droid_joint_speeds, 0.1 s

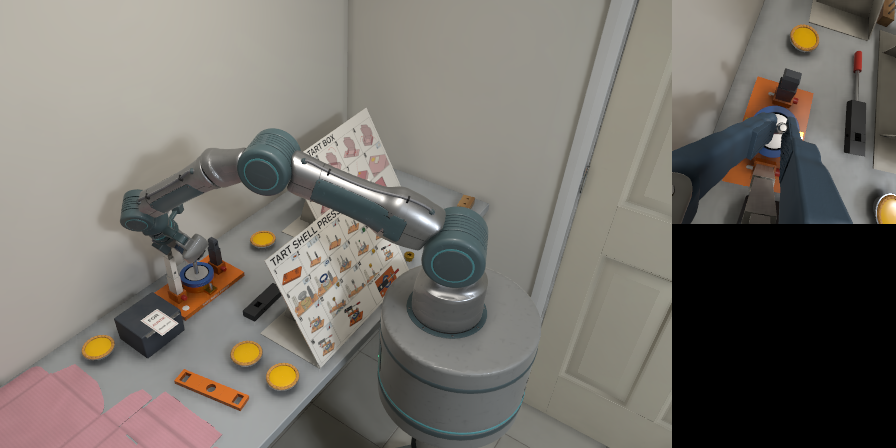R joints -3 64 60 -29 71 -54, 706 -85 123, -17 -47 -86, -94 34 0, 11. Torso joints 310. Base. Camera -8 939 1119, 24 -76 -60, -96 -30 0

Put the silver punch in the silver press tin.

[0.00, 0.01, -0.01, 0.00, 0.00, 0.00, 0.74, 0.000, 0.000, 0.000, 0.00]
